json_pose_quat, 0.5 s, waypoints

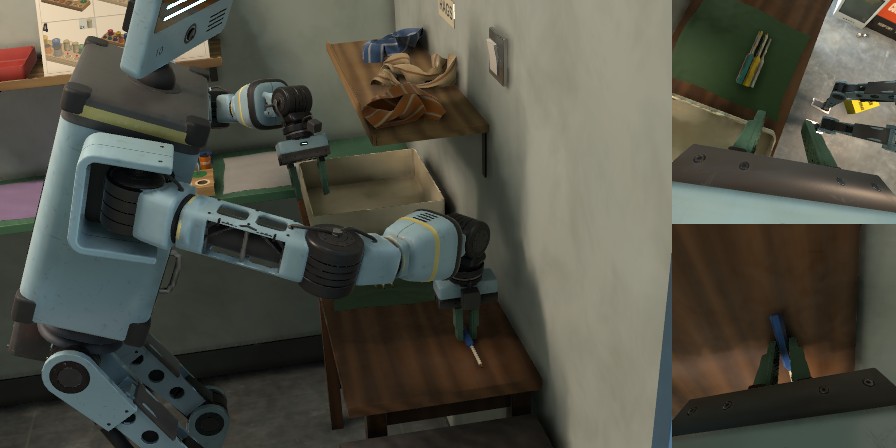R 615 -211 14, 0 -1 -100, 100 1 0, 15. L 377 210 152, 9 -48 -87, -99 -17 -1, 51. Base. Camera 254 -1623 994, 8 89 -45, 99 -13 -8
{"right": {"position": [0.615, -0.211, 0.014], "rotation": [0.003, 0.702, 0.712, -0.002], "gripper": 0.015}, "left": {"position": [0.377, 0.210, 0.152], "rotation": [0.161, 0.739, -0.623, 0.198], "gripper": 0.051}, "base": [0.000, 0.000, 0.000]}

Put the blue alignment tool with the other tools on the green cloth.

{"right": {"position": [0.613, -0.207, 0.032], "gripper": 0.012}, "base": [0.000, 0.000, 0.001]}
